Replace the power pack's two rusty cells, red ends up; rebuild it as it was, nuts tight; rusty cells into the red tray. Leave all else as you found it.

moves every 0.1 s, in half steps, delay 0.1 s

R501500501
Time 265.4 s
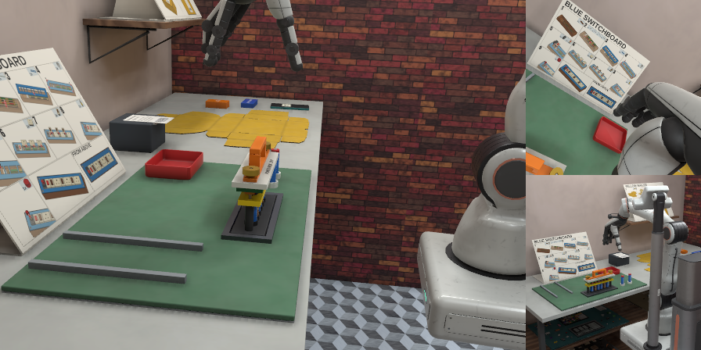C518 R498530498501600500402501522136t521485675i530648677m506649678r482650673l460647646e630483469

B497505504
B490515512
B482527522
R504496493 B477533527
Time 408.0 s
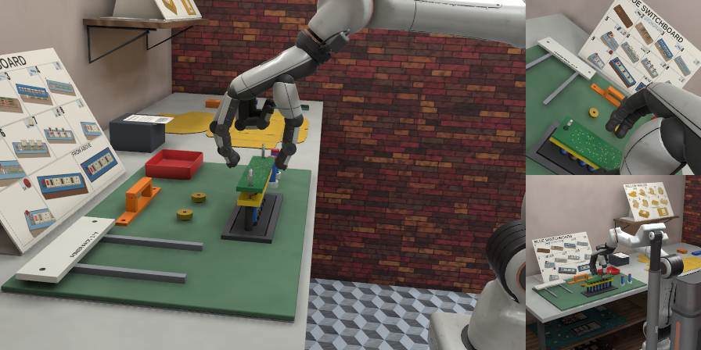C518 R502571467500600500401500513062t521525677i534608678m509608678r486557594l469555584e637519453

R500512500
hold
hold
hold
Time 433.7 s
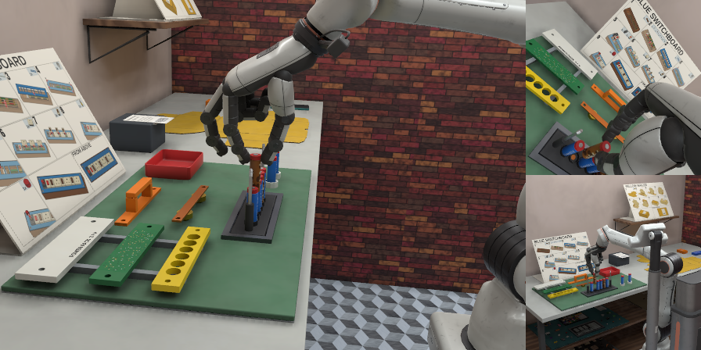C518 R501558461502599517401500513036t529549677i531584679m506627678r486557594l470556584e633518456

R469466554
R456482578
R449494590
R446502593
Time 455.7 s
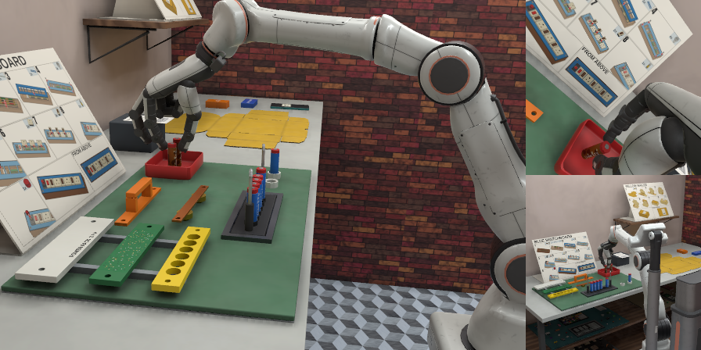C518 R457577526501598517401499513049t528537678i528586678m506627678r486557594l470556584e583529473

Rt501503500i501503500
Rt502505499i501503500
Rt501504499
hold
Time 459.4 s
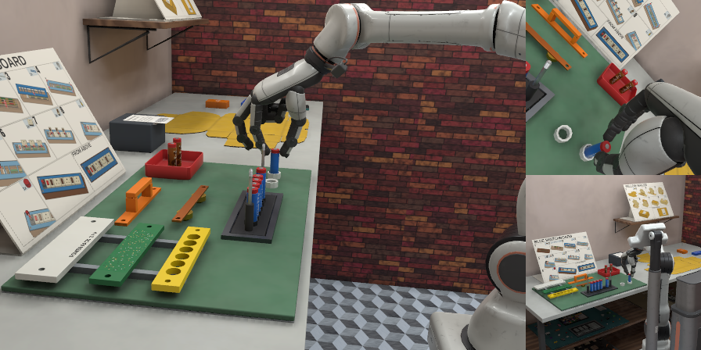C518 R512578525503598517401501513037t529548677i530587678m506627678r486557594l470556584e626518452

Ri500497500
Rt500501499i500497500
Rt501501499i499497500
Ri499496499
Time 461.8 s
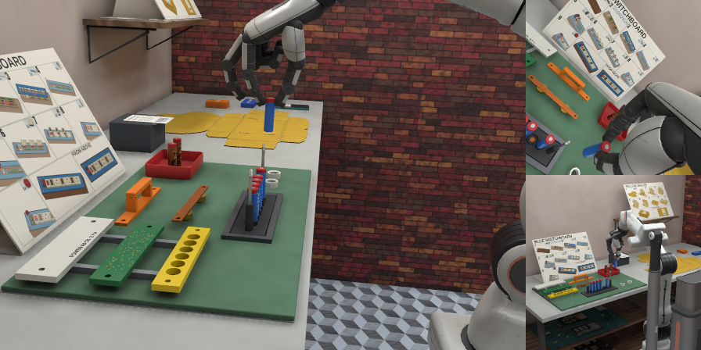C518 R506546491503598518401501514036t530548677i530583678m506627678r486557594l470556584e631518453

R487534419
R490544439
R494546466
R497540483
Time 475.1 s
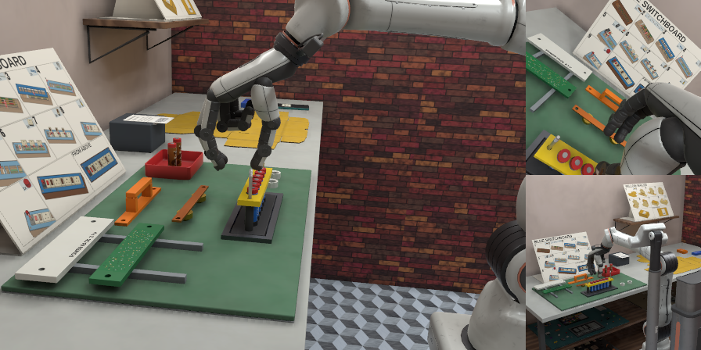C518 R489569468501600501401501515041t521535676i534598678m509598678r486557594l470555584e623518455

R422508513499502501500
R438516511
R459538507500502503500
R476558504
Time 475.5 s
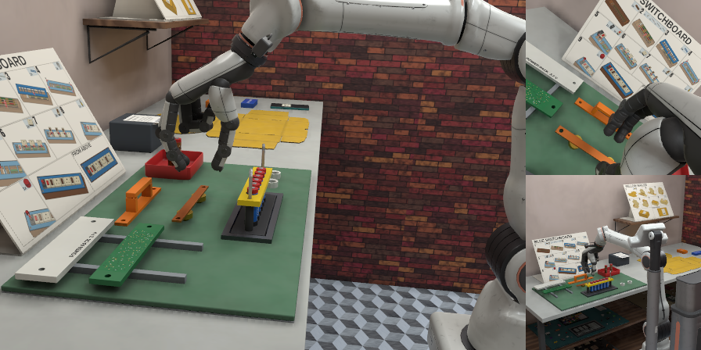C518 R474573471502600501401502516041t521535676i534598678m509598678r486557594l470556584e609519457

R490558501500502503500
R499540501
R503520500
hold
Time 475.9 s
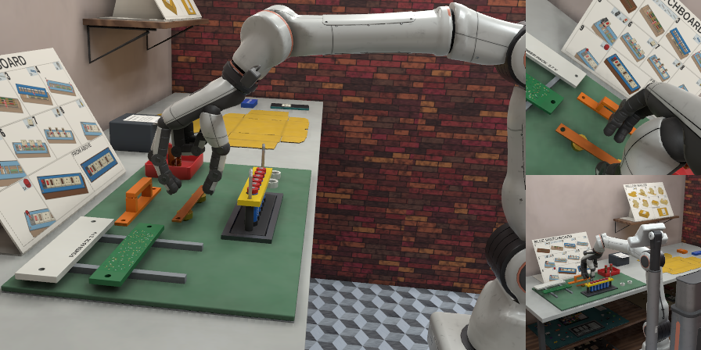C518 R473583471501600500401501517041t521535676i534598678m509598678r486557594l470556584e608519457

hold
hold
R503512500499500501500t500504500i500496500m500495500
R503526500
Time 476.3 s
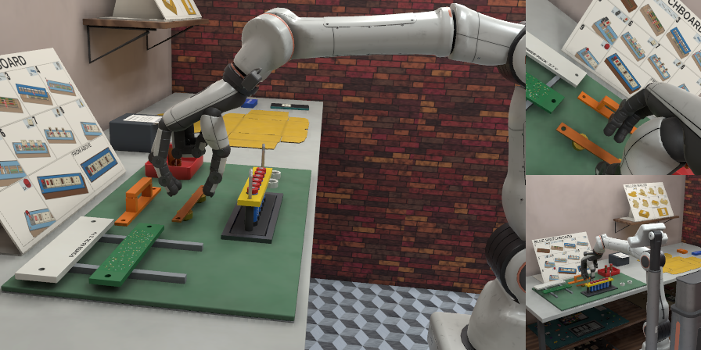C518 R473585471501600500401501517037t521537676i534596678m509595678r486557594l470556584e609519457

R503528500t500504500i500496500m500495500
R503520500t500504500i500496500m500496500
R501510501t500499500i499500500m499500500
Rt500504499i500498499m500498499r499500499l500500499
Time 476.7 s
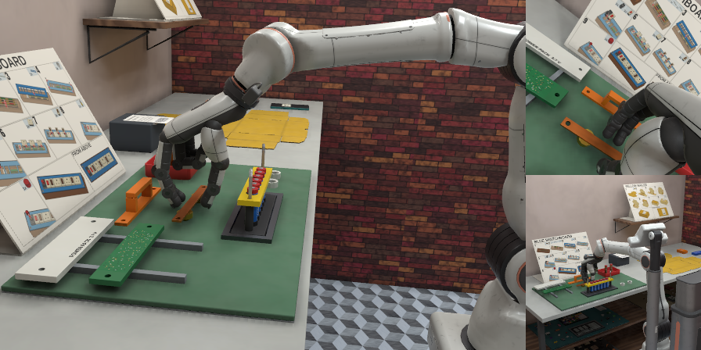C518 R473589471501600500401501517031t521540676i533592678m509592678r486557594l470556584e609519457

Rt500501500i500499500m500499500r499500500l500500501
R503498500t500503500m500498500l501500500
Rt500499501i500500501l501500501
Rt500505500i500495500m500496500
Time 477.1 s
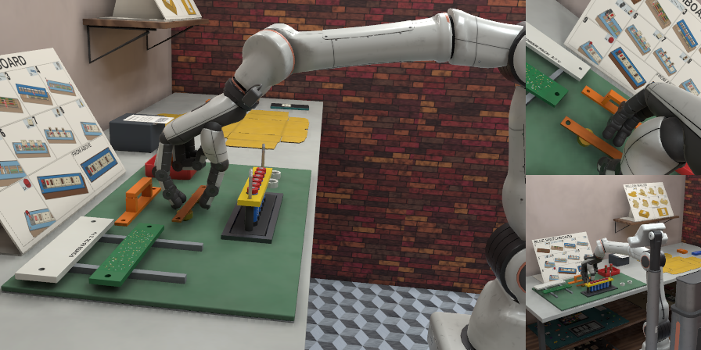C518 R473589471500600500401500517027t521542676i533591678m509590678r485557594l470556585e609519457

Rt500509500m500496500
R503498500t500505500i500494500m500496500
Rt500504500i500495500m500496500
Rt500499500i500495500m500496500
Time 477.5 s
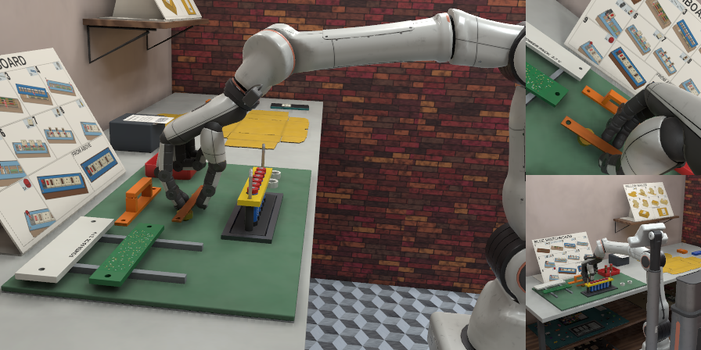C518 R473589471500600500401500517015t521548677i534585678m509585678r485557594l470556585e609519457

Rt500502499i500499499m500500499l500500499
Rt501506498i500499499m500500499r500500497l500500497
Rt501511497i499498499m500498499r500500496l501500496
Rt501509498i499497499m500497499r500500496l501501496
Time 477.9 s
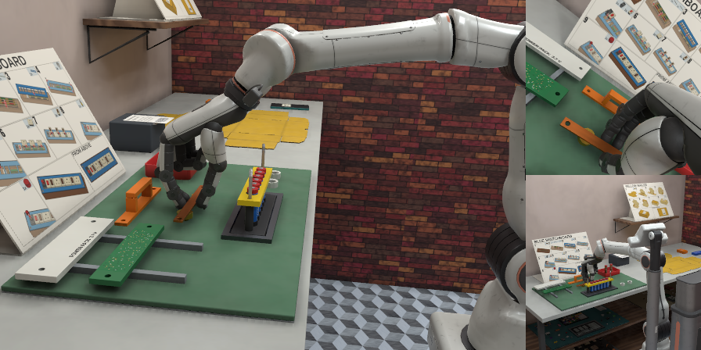C518 R473589471501600500401501517013t522550676i534584678m509585677r486557591l470556582e609519457

R501496501m500496498r500500496l501501496
R503484500i499495498r500501496l501501496
R506468500r500501496
R520450497500500503500m500496499r500501496l500501497
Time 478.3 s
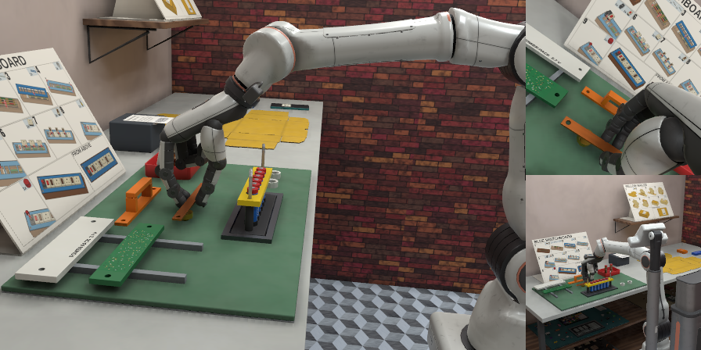C518 R474586471500600500401500517012t522551676i533584677m509584677r486557586l470557577e610519457

R535438496
R555432493500498500500i500496499r500501496l500501497
R568434492
R572436490500496500500r500501497l500501497
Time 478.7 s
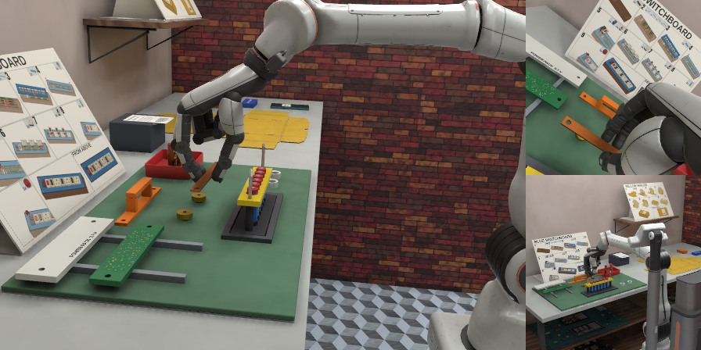C518 R486570469499600500401499516012t522551676i534584678m509584677r486558582l469558574e621518455

R572440490
R568450492500498497500r499502498l500501499
R559464494
R541488496
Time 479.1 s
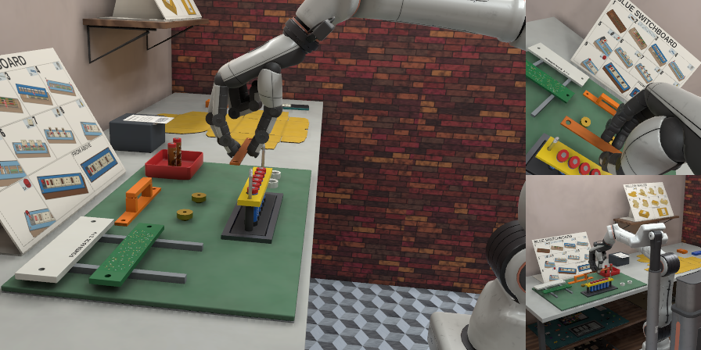C518 R499561467498600500401498514012t522551676i534584678m509584677r486560580l469559572e634518454

R524506496500498497500
R510510499
hold
hold
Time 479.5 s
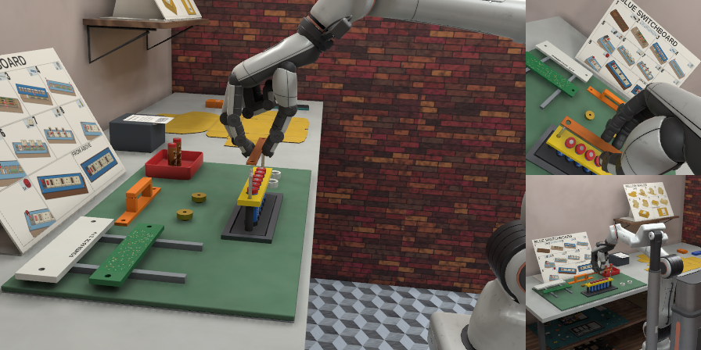C518 R502562467499600500401499514012t522551676i534584678m509584677r485560580l469560572e637519453

hold
R501500501500502497500
R500504503503502497500
R499512501
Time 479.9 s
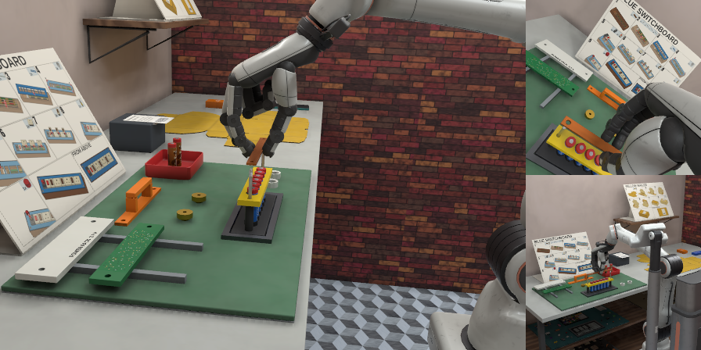C518 R502563467501600501401501514012t522551676i534584678m509584677r485560580l469560572e636519453

R500522500
R500536500500502500500
R501546501
R501540501
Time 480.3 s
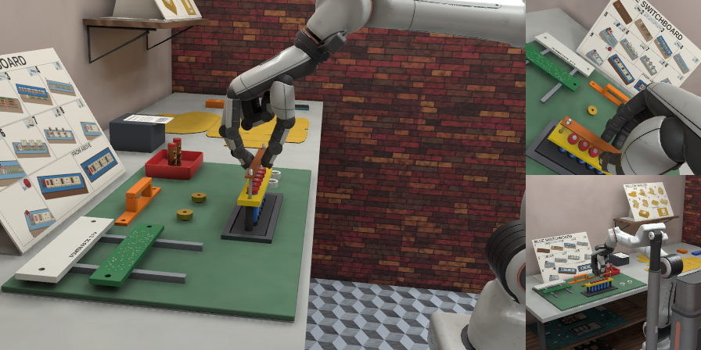C518 R502571467501600501401501515012t522551676i534584678m509584677r485560580l469560572e637519453

R501528501
hold
R503502500
hold
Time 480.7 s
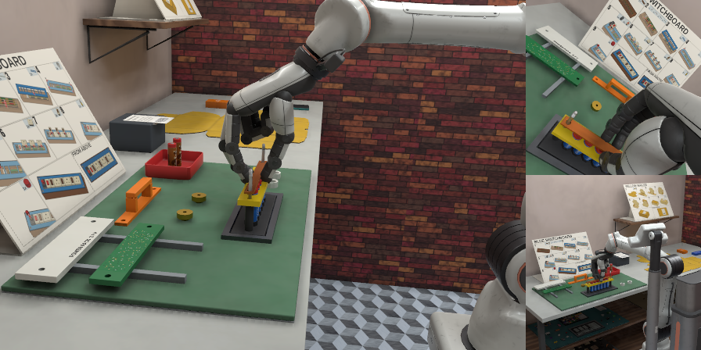C518 R502574467501600501401501515012t522551676i534584678m509584677r485560580l469560572e637519453

R500500500
Rt500506498i499497499r500501500
Rt500502500i500499500m500499500
R501498501t500499500i500501500m500501500r500499500
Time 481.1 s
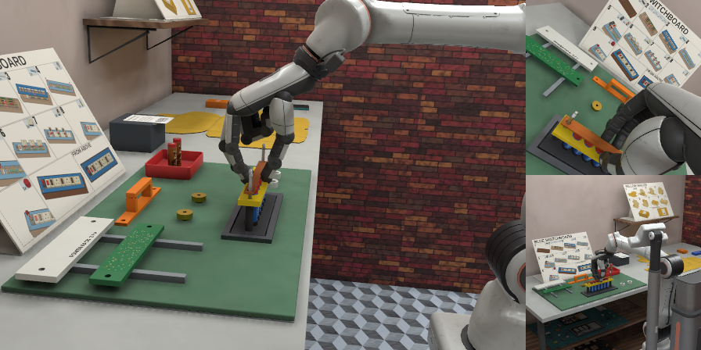C518 R502574467501600501401501515013t522550676i534584678m509584677r486560580l469560572e637519453

Rt500499500i500501500m500502500r500499500
Rt500498500i500502500m500502500
Rt500498500i500503500m500503500
Rt500494500i500506500m500506500r500500502l500499502
Rt500488500i500511500m500511500r500497504l500500504
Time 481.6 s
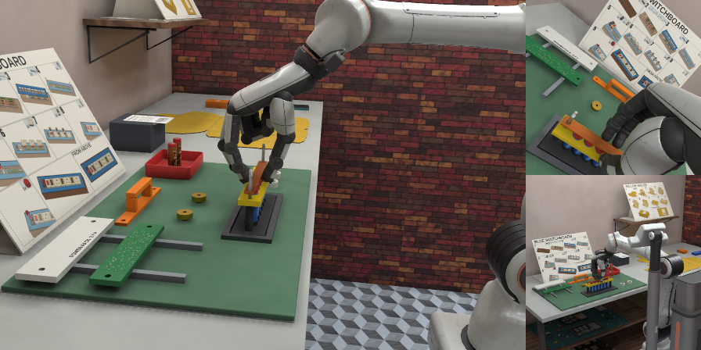C518 R502574467501600501401501515024t521545676i534590678m509590677r486559581l468559573e637519453

Rt500484500i500515500m500515500r500498508l500499505
Rm500511500r500499506l501497508
Rt500493500r500500504
Rr500500503l501499503
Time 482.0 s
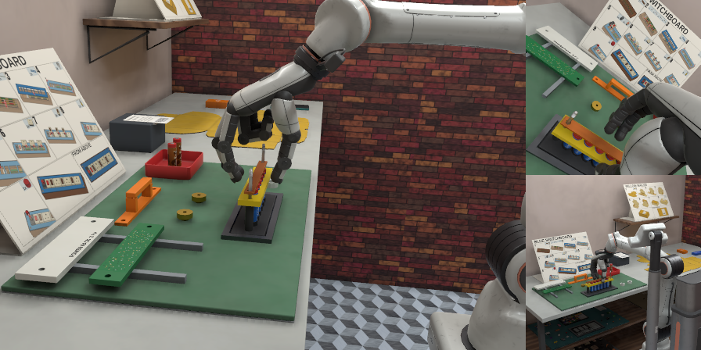C518 R502574467501600501401501515051t521531676i534603678m509603677r486557589l469556582e637519453

R500496500r500500503l501500502
R500484500r500500503l501500502
R500468500r500500503
R493454493r500500503l500499502
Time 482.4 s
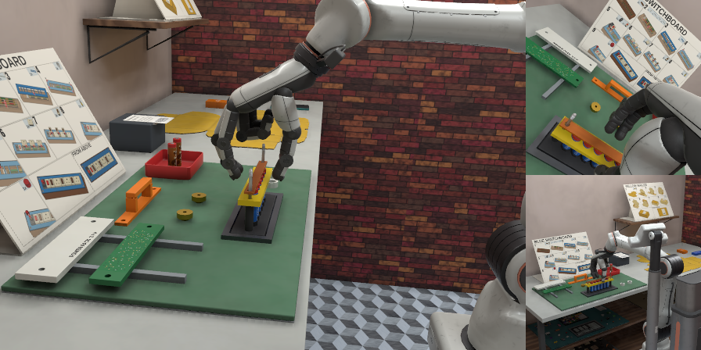C518 R502571467501600501401501515052t521530676i534603678m509603677r486557592l470556584e637519453

R482450479
R459464456
R441484438
R428500425497498500500
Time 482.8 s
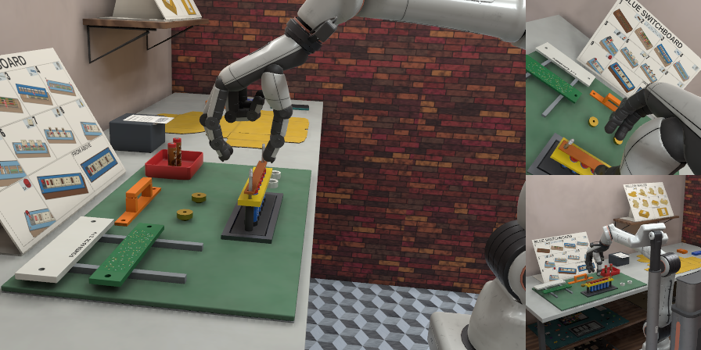C518 R493563458501600502401501515052t521530676i534603678m509603677r486557594l469555585e628518455

R427508423
R427512423
R427510423
R427510423
